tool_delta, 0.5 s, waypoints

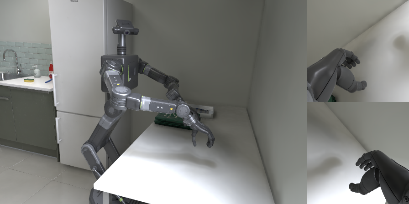R 270 498 1046, 7 100 0, 100 -7 1, 53, tips 15 13 125, 21 80 125, 4 81 125, -12 81 122, -27 82 110. L 259 498 1323, 12 99 -2, -98 12 17, 52, tips 15 -13 125, 21 -81 125, 4 -80 125, -12 -81 121, -28 -83 109. Base. Camera 1450, 1 26 96, 100 -4 0

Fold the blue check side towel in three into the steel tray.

R501500500500500500499t500500499i500500500m500499500r500500500l500500500 L499500500500500500499t500500500i500501500m500501500r500500500l500500500 B492491469
